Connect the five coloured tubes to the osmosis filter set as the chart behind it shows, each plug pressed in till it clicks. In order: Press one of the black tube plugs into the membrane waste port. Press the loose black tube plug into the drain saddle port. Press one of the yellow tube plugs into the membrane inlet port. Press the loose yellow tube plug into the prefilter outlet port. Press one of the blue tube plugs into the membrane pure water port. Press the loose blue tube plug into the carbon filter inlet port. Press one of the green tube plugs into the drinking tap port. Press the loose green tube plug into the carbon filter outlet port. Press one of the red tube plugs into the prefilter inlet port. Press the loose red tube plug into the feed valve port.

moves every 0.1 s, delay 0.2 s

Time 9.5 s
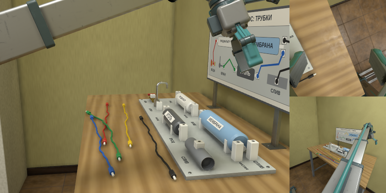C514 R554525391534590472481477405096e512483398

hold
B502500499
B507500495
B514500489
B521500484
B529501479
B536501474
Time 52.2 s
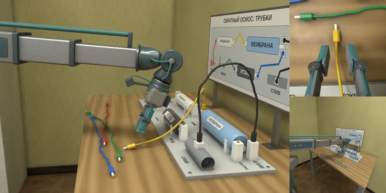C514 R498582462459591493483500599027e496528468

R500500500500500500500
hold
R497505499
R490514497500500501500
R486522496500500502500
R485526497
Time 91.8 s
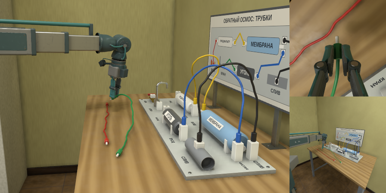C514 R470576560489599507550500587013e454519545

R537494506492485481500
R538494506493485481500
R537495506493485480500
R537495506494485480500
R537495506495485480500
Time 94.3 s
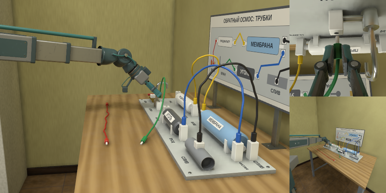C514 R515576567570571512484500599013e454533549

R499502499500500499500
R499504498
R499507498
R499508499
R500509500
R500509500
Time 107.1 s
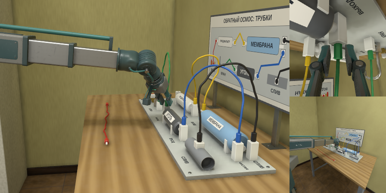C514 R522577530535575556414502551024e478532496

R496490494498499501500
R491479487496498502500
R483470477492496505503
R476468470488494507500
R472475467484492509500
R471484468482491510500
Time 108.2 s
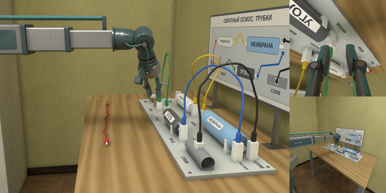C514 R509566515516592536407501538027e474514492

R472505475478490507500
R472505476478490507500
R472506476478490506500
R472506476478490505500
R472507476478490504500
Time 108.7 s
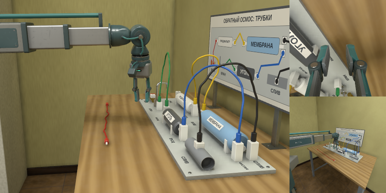C514 R497568505503600509403501524027e470512497

R471507476478490504500
R472508476478490503500
R472509476477490502500
R471510476477490502500
R471511476477490501500
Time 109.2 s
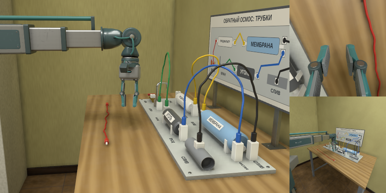C514 R486570495498598479401500510027e462515503

R472513476477490500500
R473516477478490500500
R475519479478490499500
R479522483480491499500
R484523487483492498500
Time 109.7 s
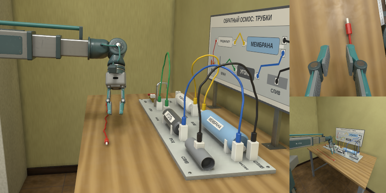C514 R474576484503585447400500495027e446527509

R490518493488495498500
R495510497494497499500
hold
hold
hold
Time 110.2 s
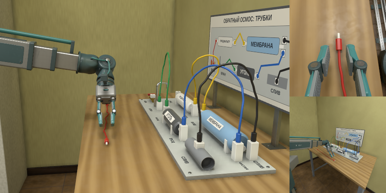C514 R468583480509573433401500487027e439537512

R500510492499500500500
R501518486
R501525483
R502526486
R501523491
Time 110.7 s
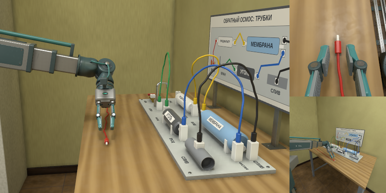C514 R468587478509573432401500486027e439539511

R501519495
R500512498
hold
hold
R500500500500500500473
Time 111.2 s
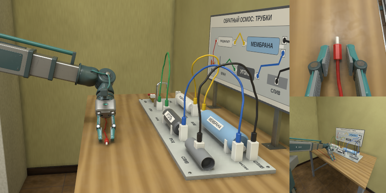C514 R469595475510573432401500486027e440546508

hold
hold
hold
hold
hold
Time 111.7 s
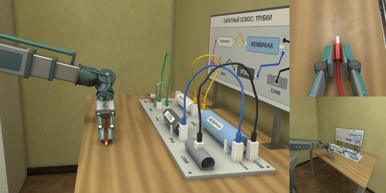C514 R469595475510573432401500486013e440547508

hold
hold
R501487506504502501500
R503474513508504501500
R507462525514506501500
R510457536518508502500
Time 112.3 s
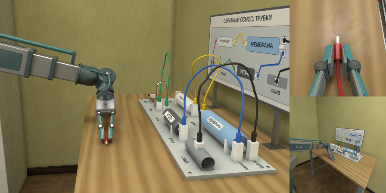C514 R469592476508575434401500488013e441543508

R513457546521508502500
R515458553522509501500
R516460557523509501500
R516461559523510500500
R517463561523510500500
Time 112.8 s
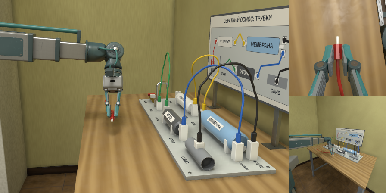C514 R474575494501590456400500499013e449522512

R518465563523511499500
R519467564523511498500
R520469564523512497500
R521470565522513497500
R522472566521514496500
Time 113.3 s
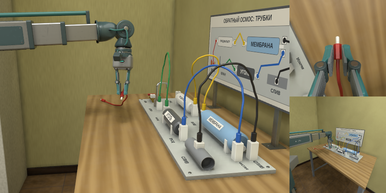C514 R480562516498599483401500512013e457508518

R523474566520516496500
R525478566519517495500
R527481566517518494500
R529484566516519493500
R531489565515520493500
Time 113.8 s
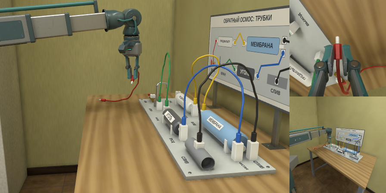C514 R489551542503599510405500532013e463498527

R534493563514520493500
R537499561513521493500
R540504561512521492500
R544509558511520491500
R546514556511518490500
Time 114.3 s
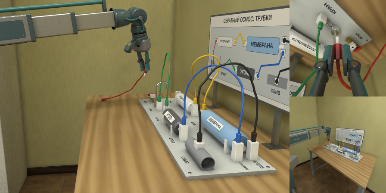C514 R503547567518595526418500557013e469496541

R548519552511517490500
R549523549510516489500
R550527546510514489500
R549530543509513488500
R546532538509511489500
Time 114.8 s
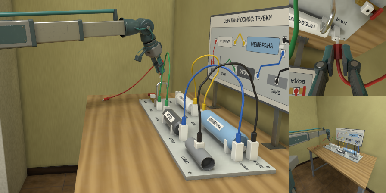C514 R523554591539586533436500577013e479507561

R541532532508510489500
R534531526507509490500
R526530520505508491500
R518527513504506492500
R511523508503505494500
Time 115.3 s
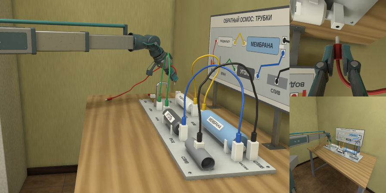C514 R539567604555576535447499585013e486523572

R506514503502503496500
hold
R501503500
R500501500
hold
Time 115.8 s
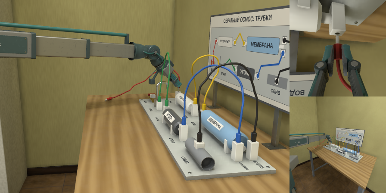C514 R542573606561572534451500587013e486530574

hold
hold
hold
hold
R499501500501500499500
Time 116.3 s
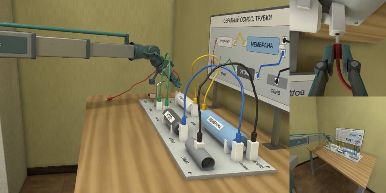C514 R542573606561572534451500587013e486530574

R498502499501500498500
R498505499
R499507499
R500509500
R500510500
R500510500
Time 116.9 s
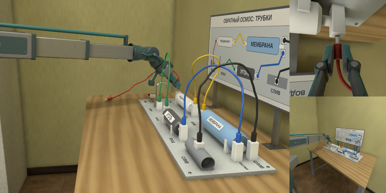C514 R542574606562570535451500587013e485532573

R500512500
R500513500
R500512500
R500513500
hold
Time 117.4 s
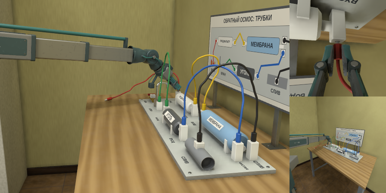C514 R542576606563569535451500587013e484535573

R500504500
R500499500
R500498500
hold
R500498500
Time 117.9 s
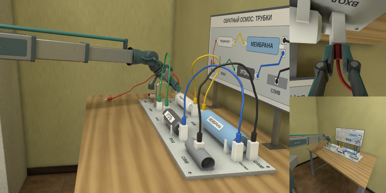C514 R542578606563569535451500587013e484536573

hold
hold
hold
hold
R500498500500500499511
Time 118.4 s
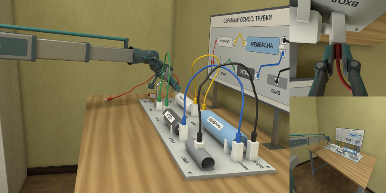C514 R542578606562571535451500587013e485535573

hold
hold
hold
hold
hold
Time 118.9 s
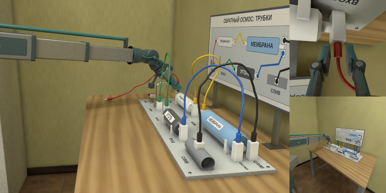C514 R542577606562570535451501587024e485534573

R498499499500500501500
R492490497499500502500
R482479494498500504503
R467471494496499508500
R455469496494499512500
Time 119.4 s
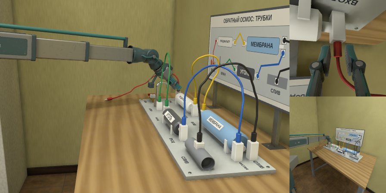C514 R541576605562571534451500587024e484534573

R446476503491499516500
R441487509489498519500
R440497515487498521500
R440504519487498522500
R441506521487498523500
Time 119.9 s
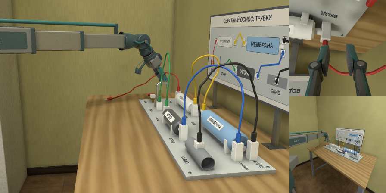C514 R522566605547584527449500586027e475519575

R441508521486498523500
R442508521486498523500
R442508521486498522500
R442509521486498522500
R442510522486498522500
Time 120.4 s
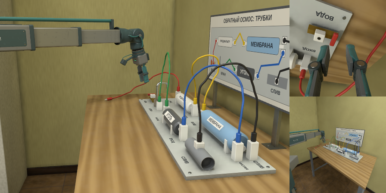C514 R498568613518598511447500585027e468513590

R442512522486498522500
R442514522486498522500
R443517521486498522500
R447520520486498522500
R456525517487499520500
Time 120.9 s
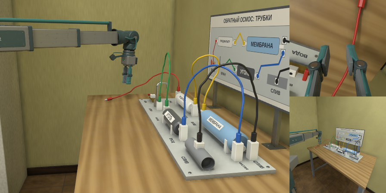C514 R472573623486599491444500583027e462517611

R467527513489499517500
R480522508492499511500
hold
hold
R499501500
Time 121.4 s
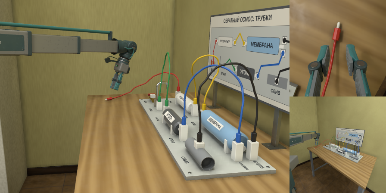C514 R460582628467592477443500582027e461527622

hold
hold
R496503496500506501500
R493507492499512502500
R490512489499516503500
R490516488499517503500
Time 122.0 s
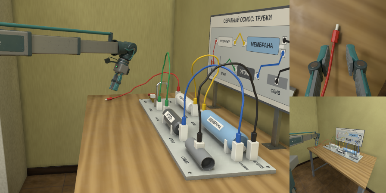C514 R459583627465591477445500584027e461529623

R492521490499515502500
R494524493499511502500
R496523496
R498519499500503500500
R499511499
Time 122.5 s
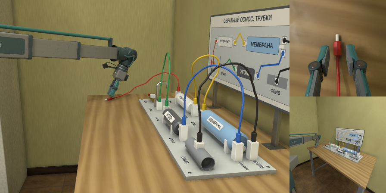C514 R455590623458589483463500593027e461536615

hold
R500502500
R500501500500500500473
hold
hold
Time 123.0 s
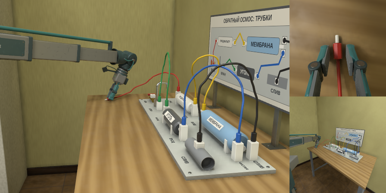C514 R455594623458589484465500594027e461540614

hold
hold
hold
hold
hold
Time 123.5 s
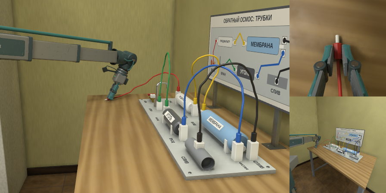C514 R455594623458589484465500594014e461540614

R503486499502500496500
R508472498503500492500
R516462495506500485500
R524462492507500481500
R531469489509501477500
R536475488509501476500
R538482488509501475500
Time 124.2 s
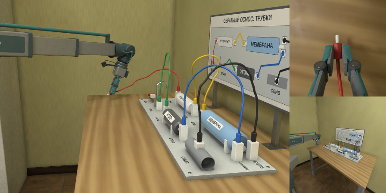C514 R459584622470595489465500594014e458529611

R539485488509500475500
R538489488509500475500
R538490488509500475500
R538491488509501475500
R538492488509501475500
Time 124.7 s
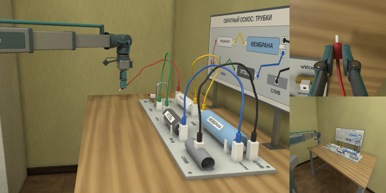C514 R474577617503600501465500594014e454519599

R538493488509501475500
R538494488509500475500
R538494488509500475500
R538494488509500475500
R538495488509501475500
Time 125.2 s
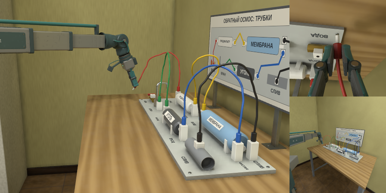C514 R491573612539591514466500594014e449521586

R536497489509501475500
R532502491508501477500
R526508492507500479500
R518513494506500484500
R511516496505500488500
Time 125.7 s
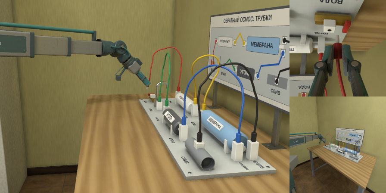C514 R504572608564573523467500594014e448528579

R505513499
hold
hold
hold
hold
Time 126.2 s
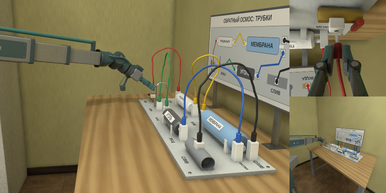C514 R509577606575560527467500594014e447539575

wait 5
R499502499500500499500
R499503498499500498500
R499506498
R499508498
R499509499
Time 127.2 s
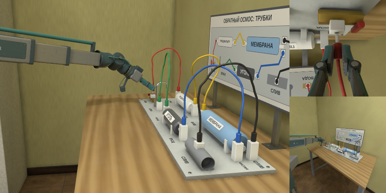C514 R509578606576559527467501594014e446540575

R500509500
R500511499
R500512499
R500511499
R500512499
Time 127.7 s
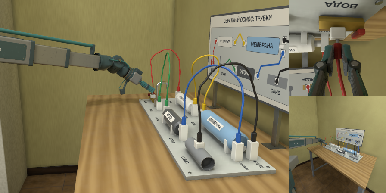C514 R509580606577558527466501594014e446543575

R501513499
hold
R501504499
R501499499
R501498500
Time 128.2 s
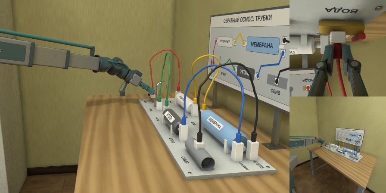C514 R509582606577557527466501594014e446545575

hold
hold
R500498499500500500510
hold
hold
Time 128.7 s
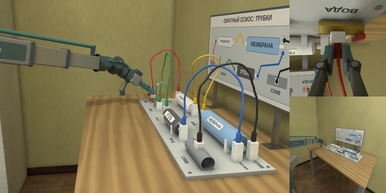C514 R509582606576559526467501594014e446543575

hold
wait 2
R499499500
R492490497
R483480494500501501500
R473467490500501502500
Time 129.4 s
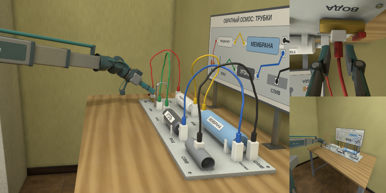C514 R508581605576559527467501594024e446543575

R466459486499502504540
R463454483498503507540
R461451480497504510540
R457455477496506513540
R454461474496507516540
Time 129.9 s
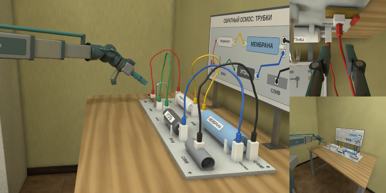C514 R496565600573564523469500595032e435526571

R451469472495508518540
R452475471496508519538
R457479473496508519500
R464482477496507517500
R477487485497505512500
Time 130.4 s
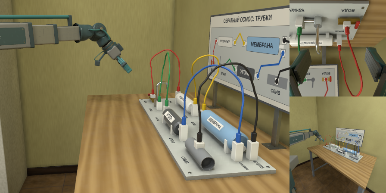C514 R477552589558581513479499598096e425507565

R488493493
hold
hold
R500500500
hold
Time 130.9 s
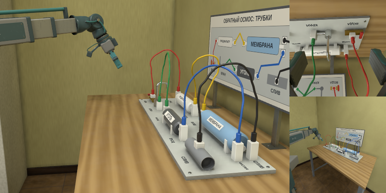C514 R471548585549587508484500599096e424502564

hold
hold
hold
hold
hold
